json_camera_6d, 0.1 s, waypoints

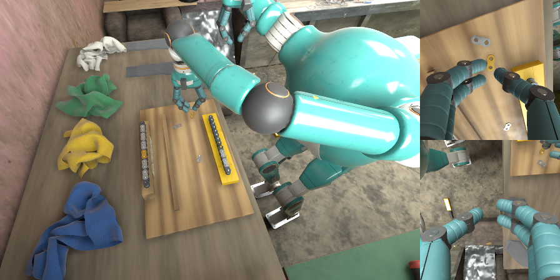R 74 -310 647, 0 61 79, -98 17 -13, 18, tips 0 -18 145, 12 17 146, -12 17 147. L -64 -112 712, 4 62 79, 99 8 -11, 10, tips 0 14 146, 12 -13 147, -12 -13 147. Base. Camera 550, 1 -61 -79
{"right": {"position": [0.074, -0.310, 0.647], "rotation": [0.214, 0.773, -0.597, -0.977, 0.166, -0.135], "gripper": 0.018, "thumb": [0.000, -0.018, 0.145], "index": [0.012, 0.017, 0.146], "middle": [-0.012, 0.017, 0.147]}, "left": {"position": [-0.064, -0.112, 0.712], "rotation": [0.130, -0.784, 0.608, 0.991, 0.077, -0.113], "gripper": 0.010, "thumb": [0.000, 0.014, 0.146], "index": [0.012, -0.013, 0.147], "middle": [-0.012, -0.013, 0.147]}, "base": [0.000, 0.000, 0.000]}

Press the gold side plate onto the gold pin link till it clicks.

{"right": {"position": [0.074, -0.310, 0.646], "rotation": [0.213, 0.772, -0.599, -0.977, 0.162, -0.139], "gripper": 0.018, "thumb": [0.000, -0.018, 0.145], "index": [0.012, 0.017, 0.146], "middle": [-0.012, 0.017, 0.147]}, "left": {"position": [-0.064, -0.097, 0.731], "rotation": [0.130, -0.784, 0.607, 0.991, 0.077, -0.113], "gripper": 0.010, "thumb": [0.000, 0.014, 0.146], "index": [0.012, -0.012, 0.147], "middle": [-0.012, -0.012, 0.147]}, "base": [0.000, 0.000, 0.000]}
